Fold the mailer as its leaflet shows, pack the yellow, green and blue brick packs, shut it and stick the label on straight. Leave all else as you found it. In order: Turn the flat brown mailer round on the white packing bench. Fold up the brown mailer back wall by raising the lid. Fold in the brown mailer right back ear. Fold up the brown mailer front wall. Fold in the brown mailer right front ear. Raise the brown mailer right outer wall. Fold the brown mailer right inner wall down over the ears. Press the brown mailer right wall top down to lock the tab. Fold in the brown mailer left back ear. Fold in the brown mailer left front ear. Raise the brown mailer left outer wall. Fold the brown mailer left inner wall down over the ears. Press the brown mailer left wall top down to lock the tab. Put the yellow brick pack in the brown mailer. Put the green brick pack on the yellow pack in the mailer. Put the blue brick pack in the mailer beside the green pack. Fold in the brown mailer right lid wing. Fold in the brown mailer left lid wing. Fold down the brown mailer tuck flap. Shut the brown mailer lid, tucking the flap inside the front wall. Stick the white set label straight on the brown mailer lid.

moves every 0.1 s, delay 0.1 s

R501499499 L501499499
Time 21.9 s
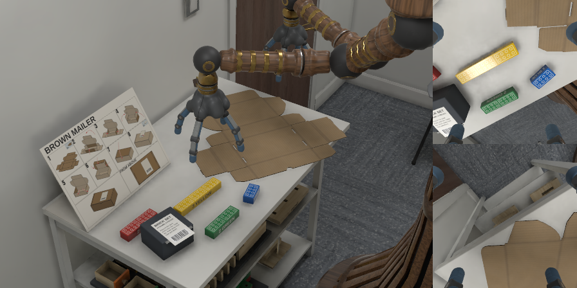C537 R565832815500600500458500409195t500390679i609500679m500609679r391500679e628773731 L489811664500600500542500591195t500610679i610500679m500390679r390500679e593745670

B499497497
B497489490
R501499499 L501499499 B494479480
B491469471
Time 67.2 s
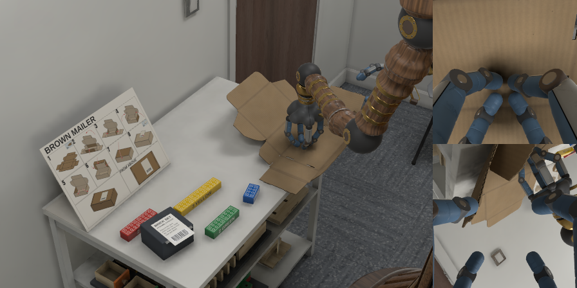C537 R632826761407534487470408475100t500440679i560500679m500560679r441500678e712785668 L572859723500600500513500401019t500519678i519501678m499481678r480501678e598778623

R504500507 L506509506t500501501i503497502 B497507500
R503499506 L505509505m501496503 B497506500
R503499505 L505509504i503496502 B498506500
R502500504 L505509503m502496502r500498501 B498505500
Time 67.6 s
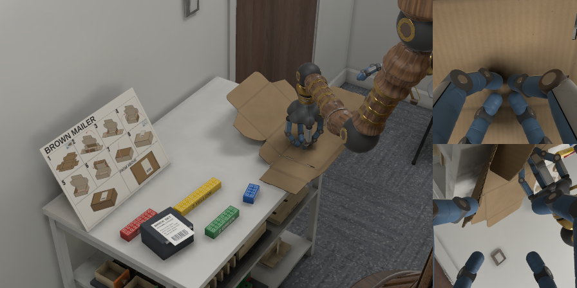C537 R632826761407534487470408475100t500440679i560500679m500560679r441500678e709785668 L572859723500600500513500401019t500519679i519501679m499481679r480501679e596777622

R502500503 L505509502t500501501 B499504500
R502500503 L504509501m502495502 B499503500
L504509501t500502501i504497502 B499503500
R500499501
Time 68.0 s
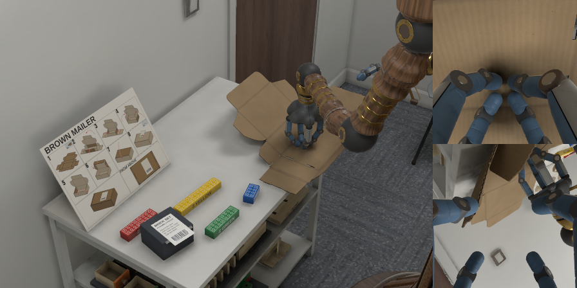C537 R632826761407534487470408475100t500440679i560500679m500560679r441500678e707785668 L572859723500600500513500401019t500519679i519500679m499481679r481500679e595776622

Lr498499501
hold
R500500499
Li504496501
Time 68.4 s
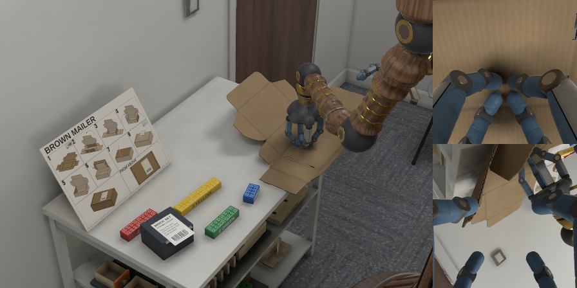C537 R632826761407534487470408475100t500440679i560500679m500560679r441500678e707785668 L572859723500600500513500401019t500519679i519500679m499481679r481500679e595776622

Lm503495502r497499501
Lt500503501
Li504498502
Li504499502m503495503
hold
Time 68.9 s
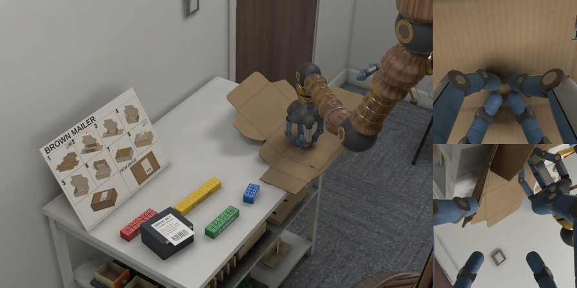C537 R632826761407534487470408475100t500440679i560500679m500560679r441500678e707785668 L572859723500600500513500401019t500520678i520499679m500481679r481500678e595776622

Lr496499502
R502499500 L500497499500500500500t500506501i506499502m503491503r493499502
R519497504 L500479499t500512501i513499502m503484503r486499502
R538494507 L499459499501499500500t500514500i515501500m501481500r485500500
R540498507495502498500 L495450494503496498500t500514499i515502499m498486498r485501499
R532506505489504497500 L490450489506492496500i509502499m498492498
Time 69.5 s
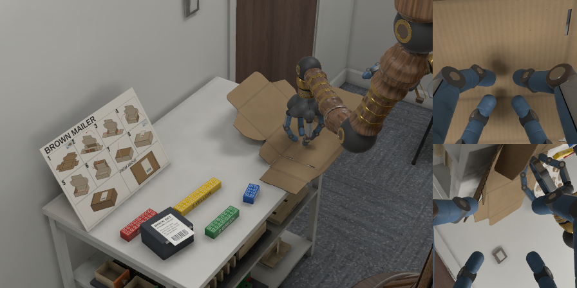C537 R643825764407534487470408476100t500440679i560500679m500560679r441500678e707785670 L572847723500600501514501401049t500533679i533498680m502465680r468499680e596777620

R518513503486505495500 L485454485508488494500m498497499
R508516501484505494500 L481457483509486493500r498500500
R503518500484505494500 L478462482511487492500
R502518500484505494500 L475466483512488492500
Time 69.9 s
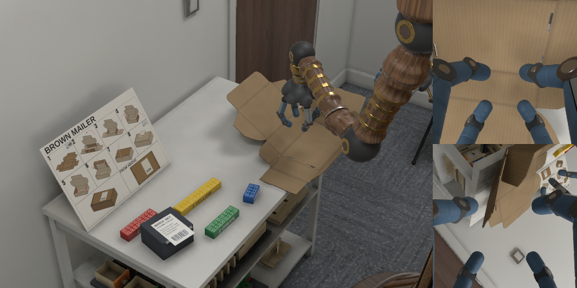C537 R650832765409538486461408502100t500440679i560500679m500560679r441500678e705784673 L564826716509598517534513407060t500540678i539500679m500460679r460500679e597780610

R503518500484506494500 L471475483513489492500
R503519500484506494500 L466485482515492492500
R503518500484506494500 L462493482516494492500
R502517500484505494500 L460499483517495493500
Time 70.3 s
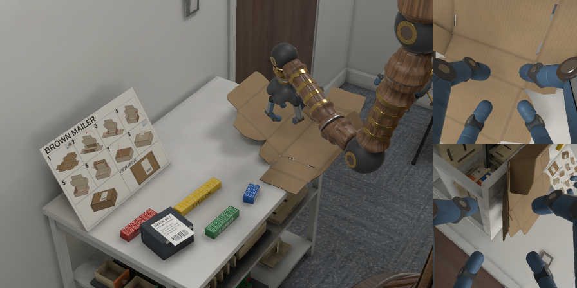C537 R651839766410542484456414525100t500440679i560500679m500560679r441500678e703784677 L553818711515592536547526415060t500540678i539500679m500460679r460500679e599782601

R503518499484505494500 L460504485516495491500
R503518500484506494500 L462507486514495489500
R500520499484506494500 L467510489510494487500
R495520498485505494500 L473513492507493485500
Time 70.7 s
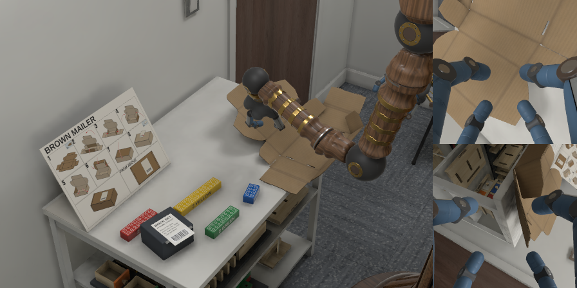C537 R653848766413545481452427549100t500440679i560500679m500560679r441500678e700783682 L536820706524579557557536426060t500540678i539500679m500460679r460500679e596782598

R486517496490504496500 L477515495504493484500
R477515494495502497500 L481517496502493484500
R472512492 L483517497501493483500
R472510492 L484518498501493483500
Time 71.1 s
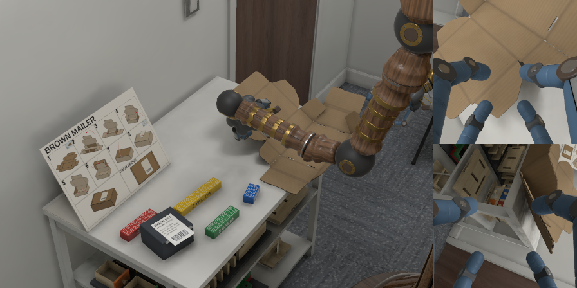C537 R645856764414547479451438561100t500440679i560500679m500560679r441500678e698783683 L527827704536568564572524435060t500540678i539500679m500460679r460500679e588780602

R482506494500500500500 L485517498500493483500
L485517498500493483500
L485517498501493483500
L487517499501493484500
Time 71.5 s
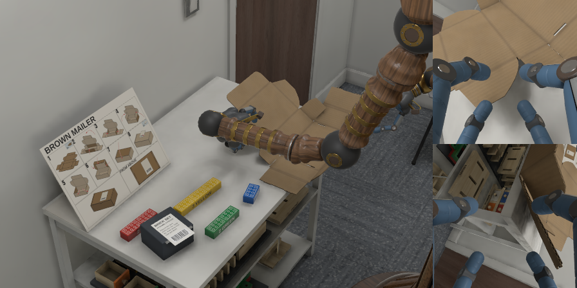C537 R639858762414547478450438561100t500440679i560500679m500560679r441500678e698783682 L520834704546556569582503443060t500540678i539500679m500460679r460500679e577776607

L489516500503493485500
L492514502506492486500
L497512504509491488500
L501509506511491490500
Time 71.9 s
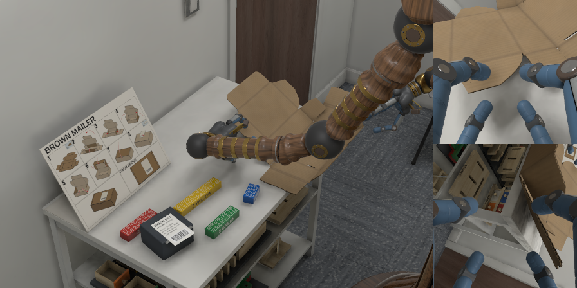C537 R639858762414547478450438561100t500440679i560500679m500560679r441500678e698783682 L516840705549539578587487452060t500540678i539500679m500460679r460500679e569772611

L502504504508494494500
hold
hold
hold
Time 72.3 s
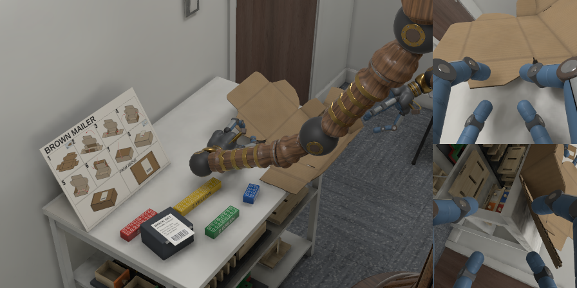C537 R639858762414547478450438561100t500440679i560500679m500560679r441500678e698783682 L516842707546527585589485457060t500540678i539500679m500460679r460500679e567771611

hold
hold
L501499498
hold
hold
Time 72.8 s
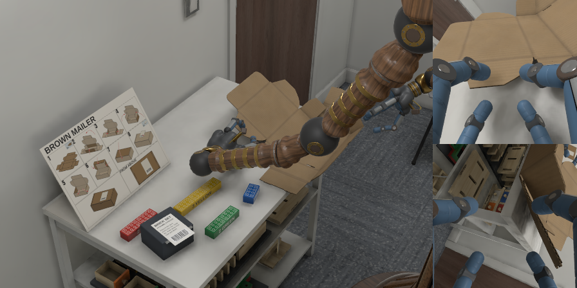C537 R639858763414547478451438561100t500440679i560500679m500560679r441500678e698783682 L516842707546528584589485457060t500540678i539500679m500460679r460500679e568771611

hold
R498492496 L508506509497499498500
R495486492 L514512520494498497500
R497489494 L520508528496499498500
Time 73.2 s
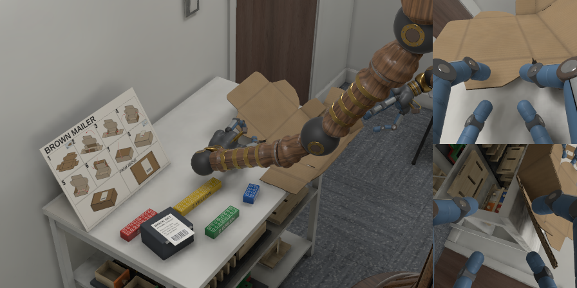C537 R638855761415547479450438561100t500440679i560500679m500560679r441500678e700784679 L519845711546530584589481458060t500540678i539500679m500460679r460500679e568771613

R500496497 L522501530t500498500i497500500m500503500r503500500
L521499528t500493500i491500500m500508500r509500500
L518499524t500489500i488500500m500512500r512500500
L516499522t500489501i487500500m500512500r513500500
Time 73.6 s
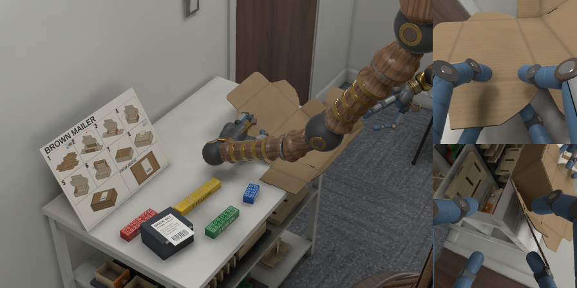C537 R637854761414547478450438561100t500440679i560500679m500560679r441500678e700784678 L528846723546531583589480459047t500533679i533500679m500467679r467500679e572771617

R500499499 L514499519t500489501i487500500m500513500r513500500
L509499511t500493500i494500499m500506499r506500499
Lt500494499i495500499m500506499r506500499
Lt500496498i493500497m500506497r507500497
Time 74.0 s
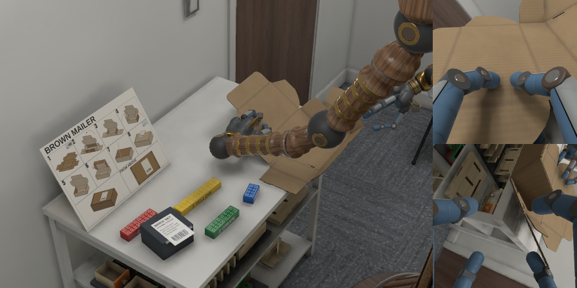C537 R637854761414547478451438561100t500440679i560500679m500560679r441500678e700784678 L531846729546531583589480459025t500522679i522500679m500477679r478500679e573771619

Lt500491495i485500493m500514493r515500493
Lt500496501i497500501m500503501r503500501
Lt500499502i503500503r496500503
Lt500500502i506499502m501493503
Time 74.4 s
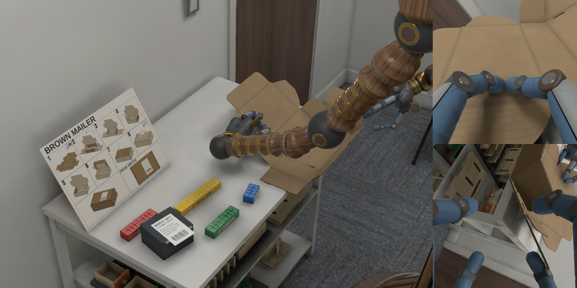C537 R637854761414547478451438561100t500440679i560500679m500560679r441500678e700784678 L531846729546531584589480459014t500517679i516500678m500483678r483500678e573771619

Lt500496501
Lt500495500i502500500r498500500
Lt500495500
Lt500495497i494500497m500507497r508500496
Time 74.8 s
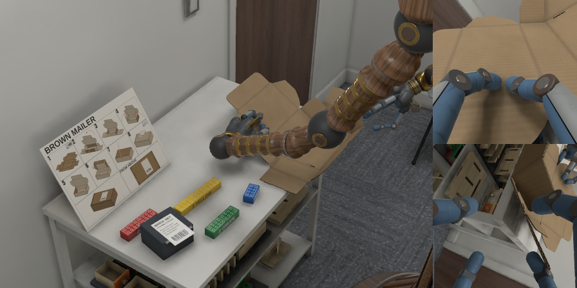C537 R637854761414547478451438561100t500440679i560500679m500560679r441500678e700784678 L531846729546531584589480459015t500513679i520500679m500478679r480500679e573771619

Lt500488492i481500490m500520490r521500489
Lt500484489i476500485m500525485r526500484
Lm501520488r522502486
Lt500484489i480500486m502521486r523503484
